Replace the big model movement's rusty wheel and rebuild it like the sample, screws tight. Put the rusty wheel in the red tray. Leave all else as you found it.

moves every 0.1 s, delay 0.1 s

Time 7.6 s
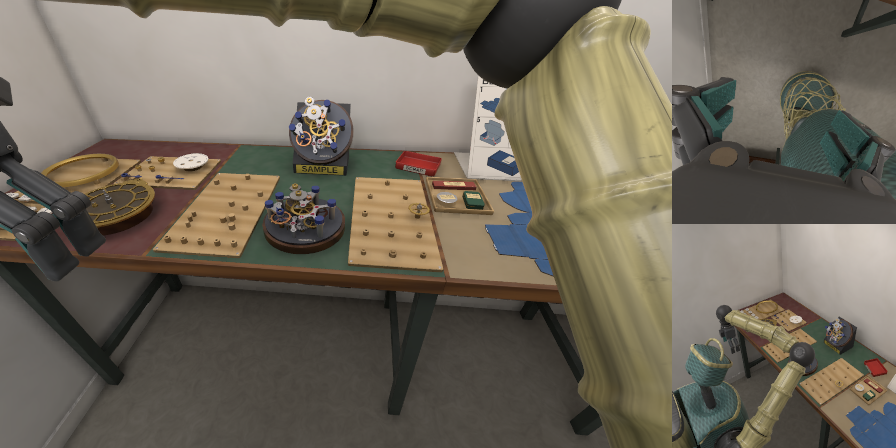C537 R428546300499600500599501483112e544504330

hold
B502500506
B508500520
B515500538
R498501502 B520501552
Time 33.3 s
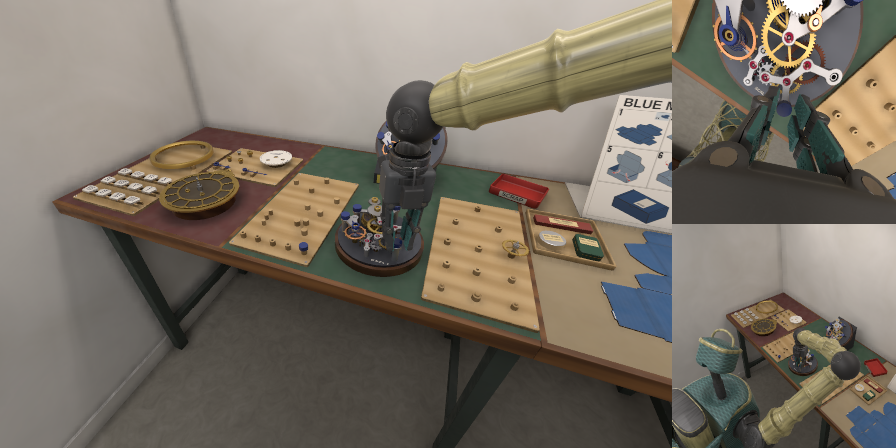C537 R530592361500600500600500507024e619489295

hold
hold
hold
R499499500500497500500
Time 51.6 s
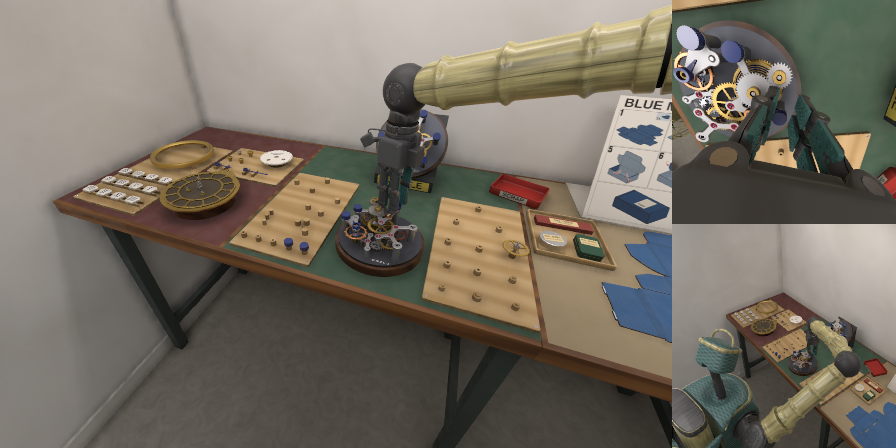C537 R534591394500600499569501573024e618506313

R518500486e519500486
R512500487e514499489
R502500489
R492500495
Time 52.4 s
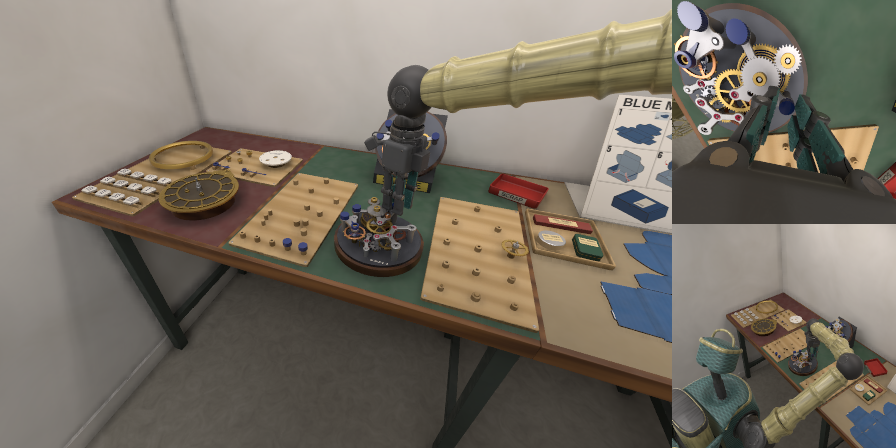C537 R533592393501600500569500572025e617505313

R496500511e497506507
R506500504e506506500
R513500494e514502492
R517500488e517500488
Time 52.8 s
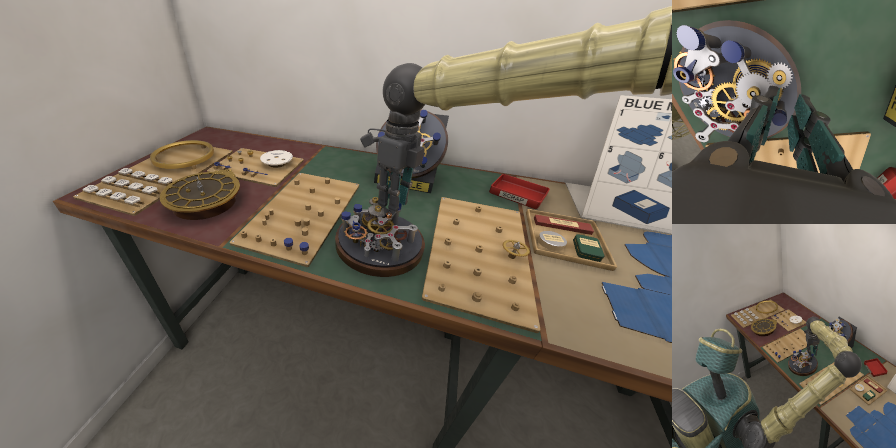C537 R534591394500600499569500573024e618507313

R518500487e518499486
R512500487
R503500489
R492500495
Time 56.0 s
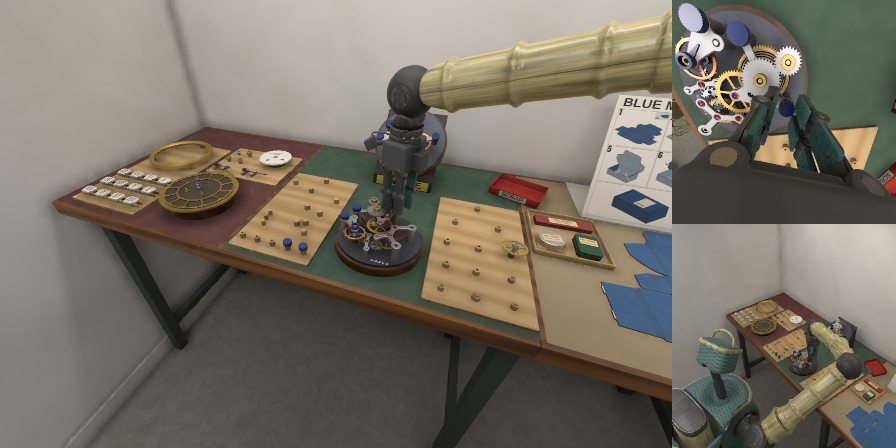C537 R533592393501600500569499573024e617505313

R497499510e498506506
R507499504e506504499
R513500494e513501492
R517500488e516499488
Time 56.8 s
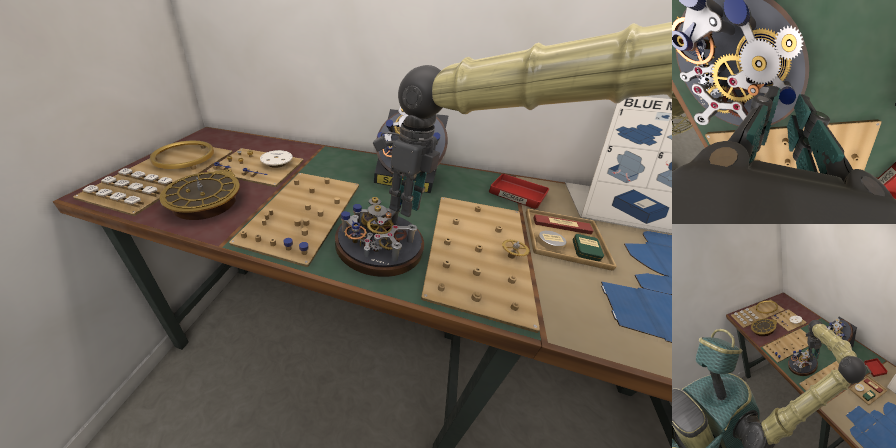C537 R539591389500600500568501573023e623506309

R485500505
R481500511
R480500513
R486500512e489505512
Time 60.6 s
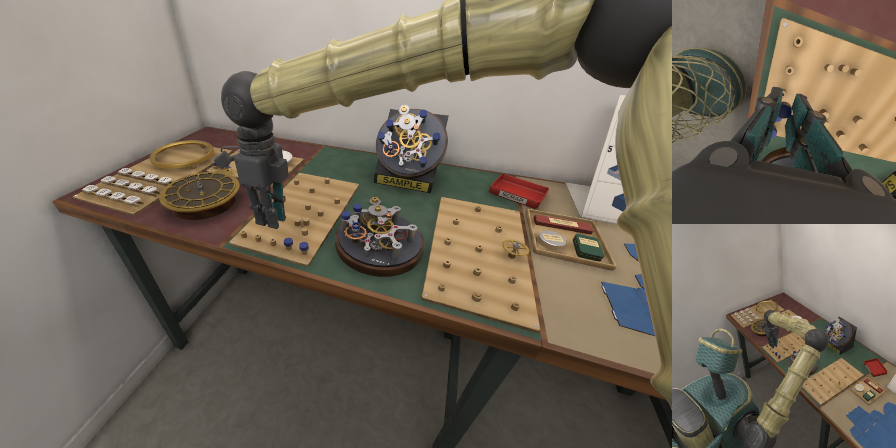C537 R464595377500600500536500593016e570505330

R499513499
R501505499500500500500
R501500500
hold
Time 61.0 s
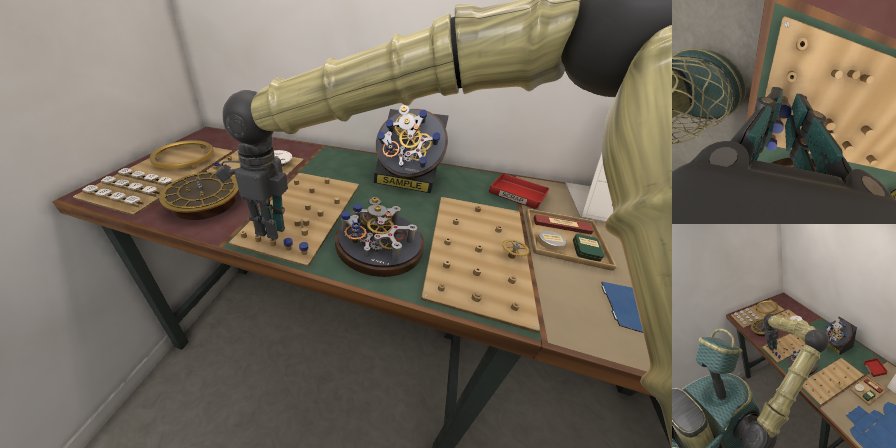C537 R464598377500600500536500593016e570506331

hold
R500501500
R500503500
R500505500
R500506500
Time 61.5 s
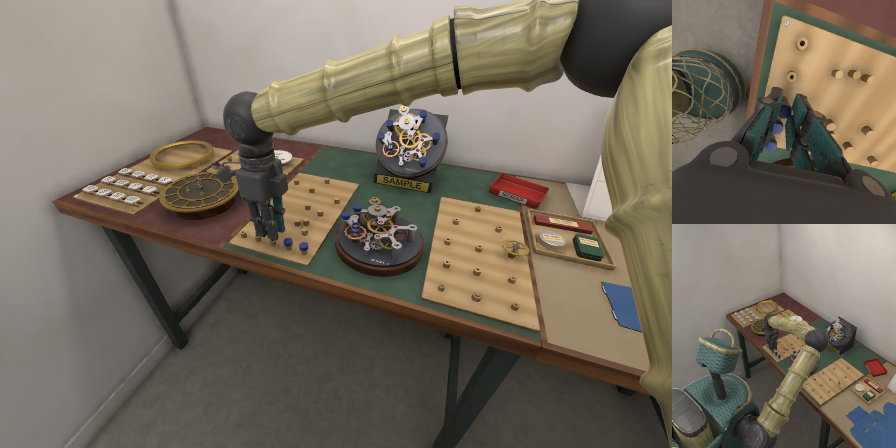C537 R464599377500600500536500593016e570506332

R500506499
R500505499
R500505500
R500506500
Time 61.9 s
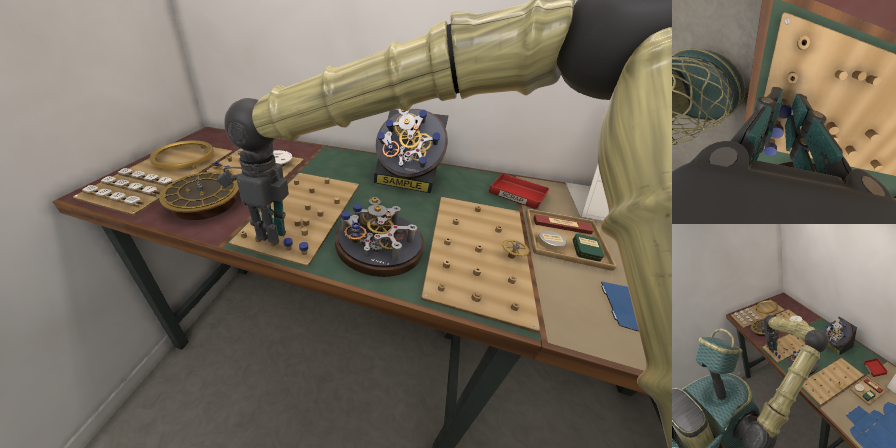C537 R464602377500600500536500593016e569507332

R500505500
hold
R500500500
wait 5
R500500500500500500510
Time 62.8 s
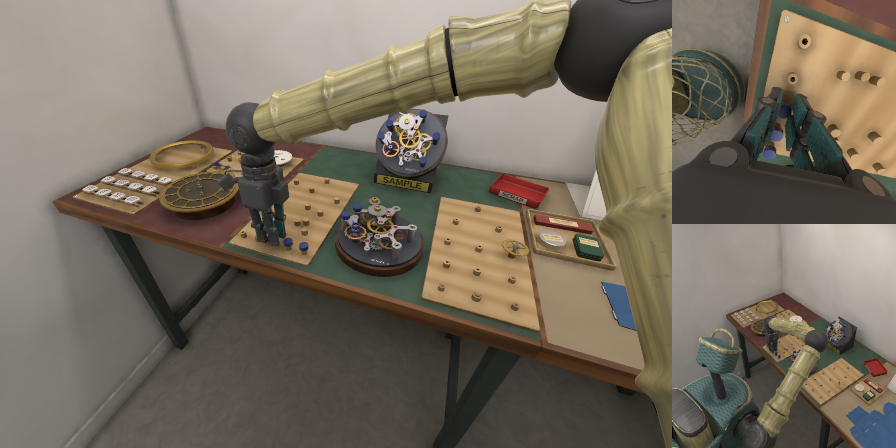C537 R464603377500600500536500593016e569507332

R500500500500500500507
hold
hold
R500498499
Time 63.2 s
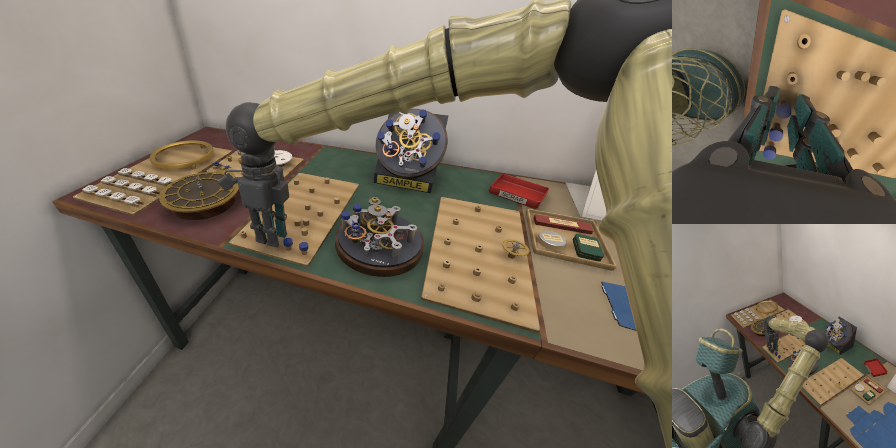C537 R464603377500600500536500593024e569507332

R500493499
R500485500
R501473501
R505465502500503500500e506487490
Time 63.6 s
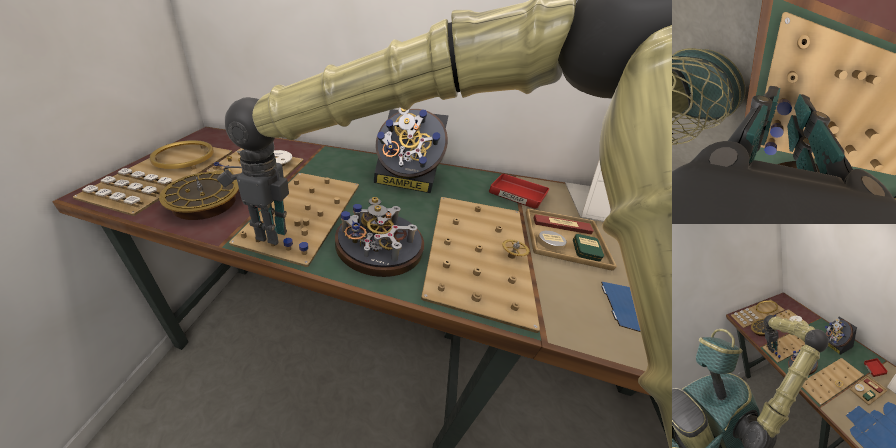C537 R464600377500600500536500593024e569506331

R522470507500513500500e517486487
R542480512500523500500e528486484
R553490515500528500500e533487483
R556496516500530500500e532489484
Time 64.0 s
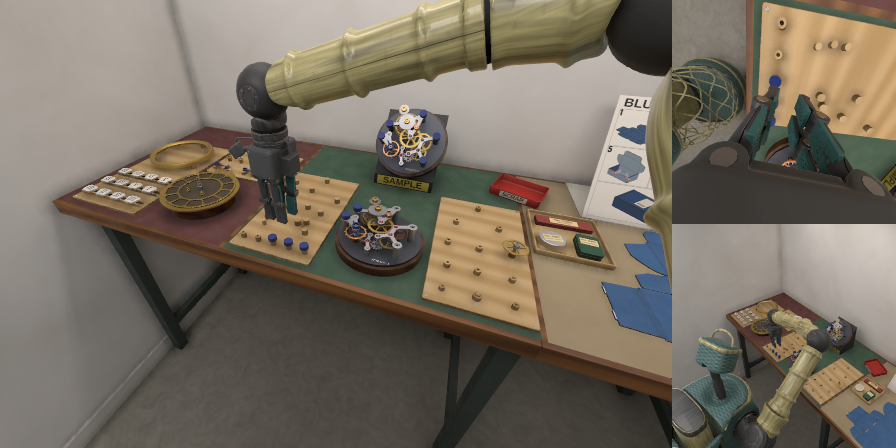C537 R477587381500600500557500582024e580498324

R556499517500531500500e531490484
R555500516500530499500e528492484
R549500514500526499500
R540500512500522500500
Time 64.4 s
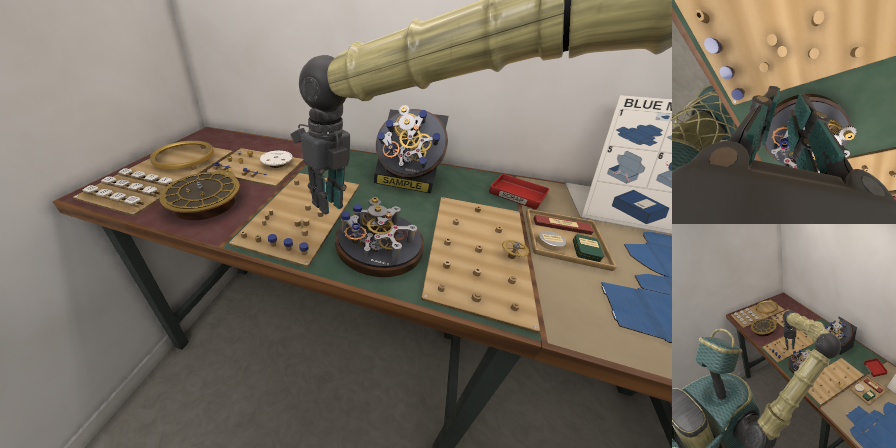C537 R498587387500600500585500553024e591496318

R528501508500516500500
R518504505500510499500
hold
R501501501500501499500
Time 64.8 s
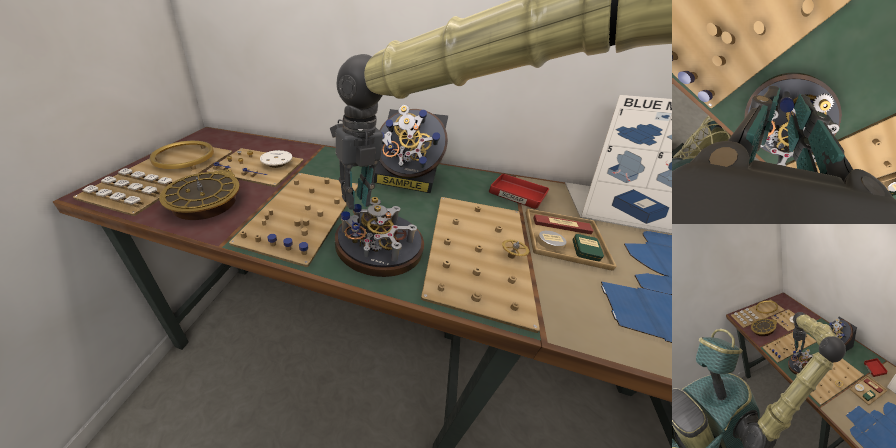C537 R511588391499600500595501530024e596494314

hold
hold
R499503499
R499506499e502504503
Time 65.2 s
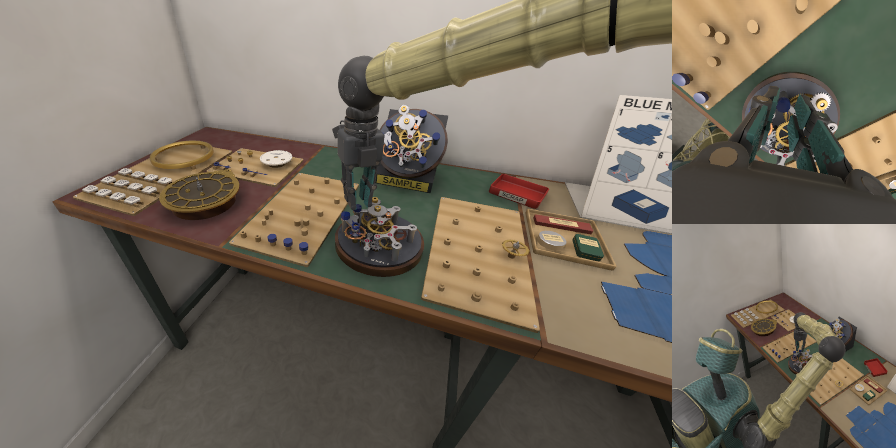C537 R512588391500600500596500529024e596494314

R499508499
R500508499
R499505499
R499502500500500500477
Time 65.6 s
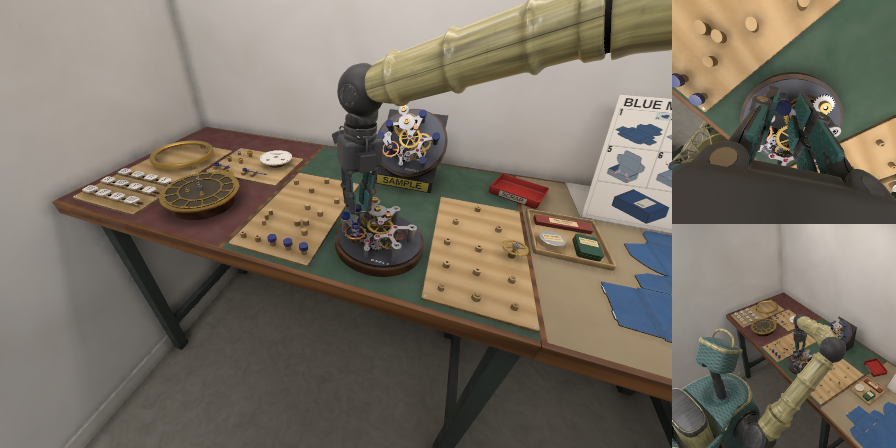C537 R512591391500600500596500529024e596495315

hold
R500500500
hold
R499499500500497500500
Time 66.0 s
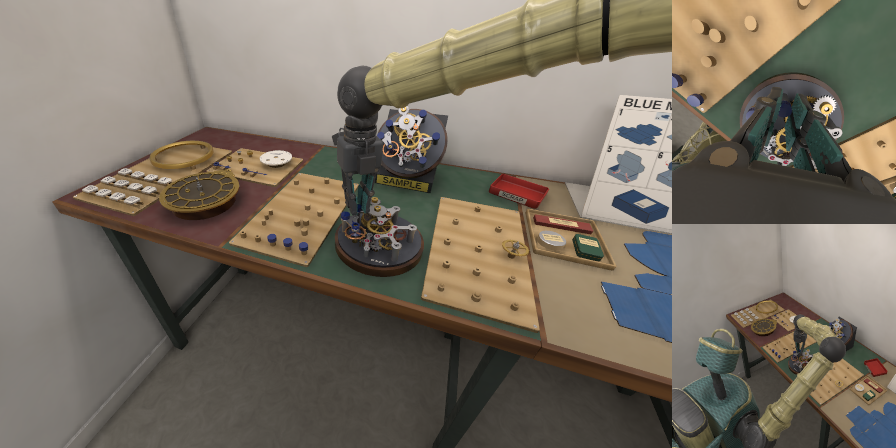C537 R512592391500600500596500529016e596495315

R499499500500483500500
R499499500500467501500e514516507
R499500500500459501500
R499500500499461501510e515519509
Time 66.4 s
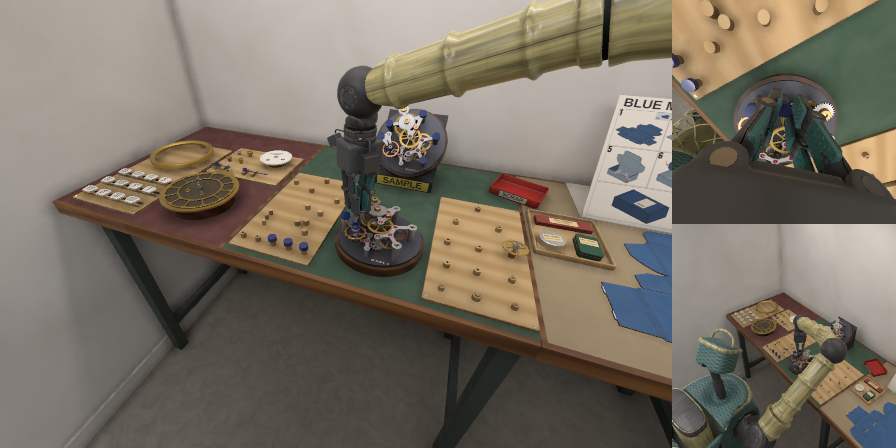C537 R512592391501600500586499552016e599498317

R499500500500475501505
hold
R499499499500499500500
R499499499500504500500
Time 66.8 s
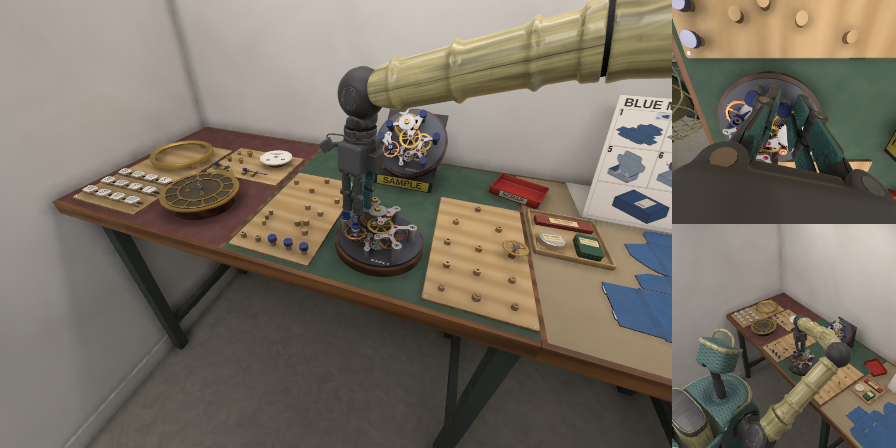C537 R512592391500600500561500579021e603503319

R500500500500523500500e494492496
R500500500500539500500
R497499498500529500500
R494499498500511500500
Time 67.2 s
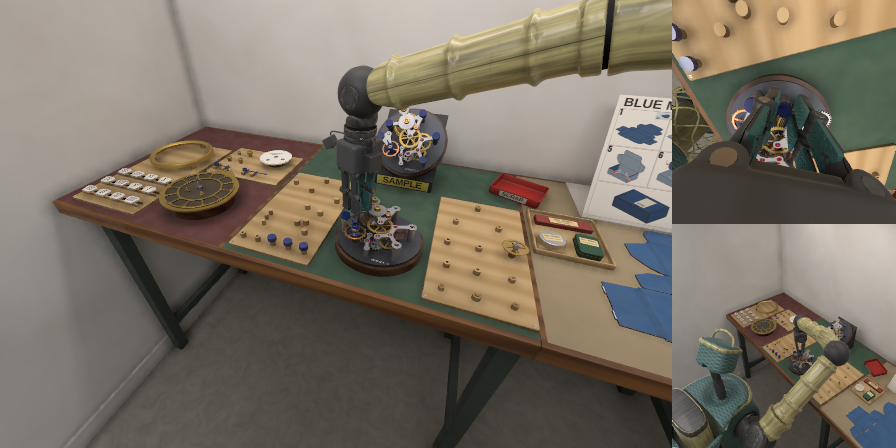C537 R511592391500600500585500552021e599498317

R491500506e492503507
R488500514e489508512
R492500515e493507509
R502500508e502504502
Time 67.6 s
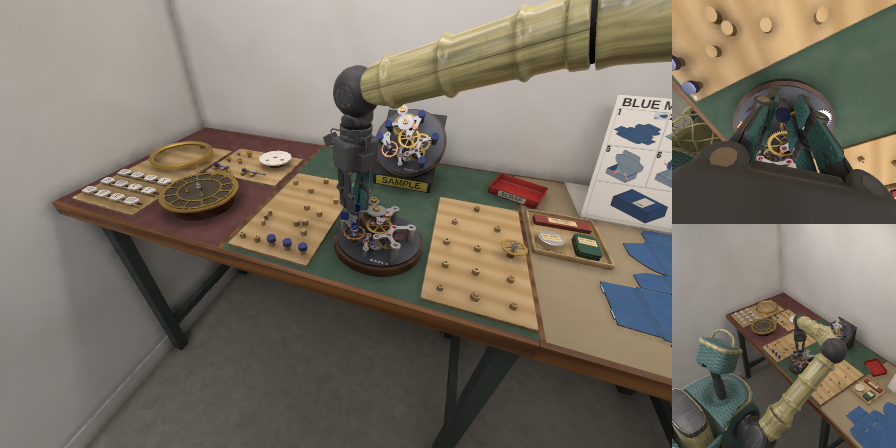C537 R509592395501600500588499548022e595499319

R510500495e511500495
R514500484e517496489
R515500479e518494486
R514500479e516494487
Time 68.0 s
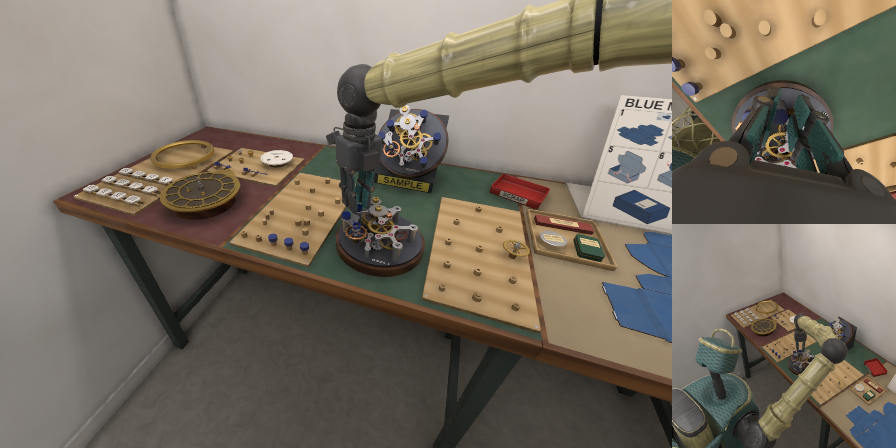C537 R513592391499600500588501548021e601498316

R506499484e508495492
R496499492e497496498
R488500505e488501506
R484500515e484505512
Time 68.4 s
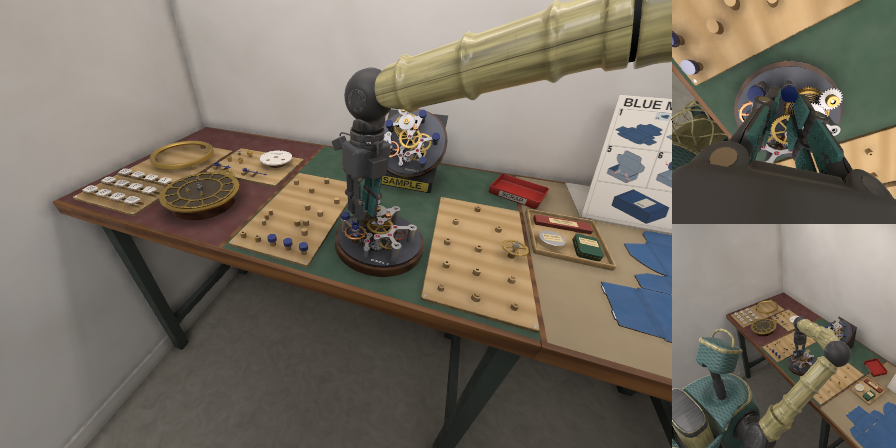C537 R513591387500600500588500548022e601497315

R483500520e483507515
R485500520e485508514
R492501515e493507509
R502501507e502505503
